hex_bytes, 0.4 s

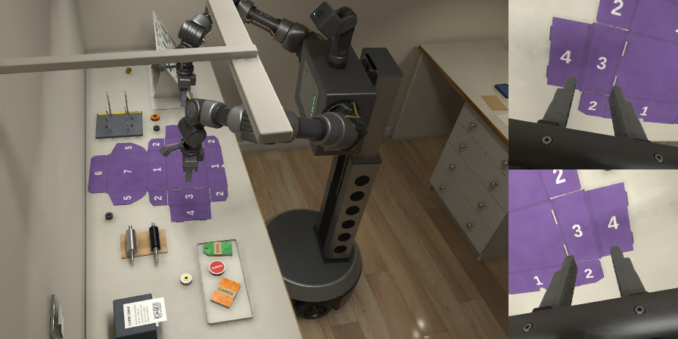R -200 1172 1609, -6 99 -13, -15 12 98, 40. L -141 1172 1199, -9 99 11, -15 -12 98, 40. Base. Camera 1341, 5 69 72, 100 -7 0

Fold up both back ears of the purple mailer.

A78746B157CF7537E1A1FA4E868B1482F75E7F3A3C800800800
